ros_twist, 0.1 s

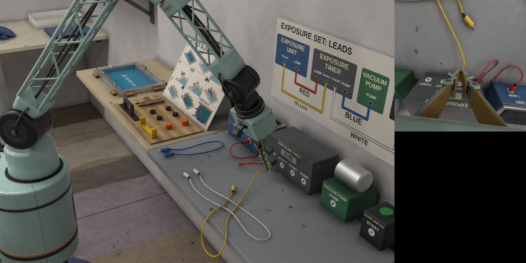R 715 -449 62, 40 0 -92, 0 100 0, 10. Base. Camera -151 -1519 886, 43 78 -46, 88 -48 0

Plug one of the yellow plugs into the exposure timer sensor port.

twist: {linear: {x: 0.000, y: 0.000, z: 0.000}, angular: {x: 0.00, y: 0.01, z: -0.06}}
gripper: {position: 0.000}
cmd_vel: {linear: {x: 0.000, y: 0.000}, angular: {z: 0.00}}
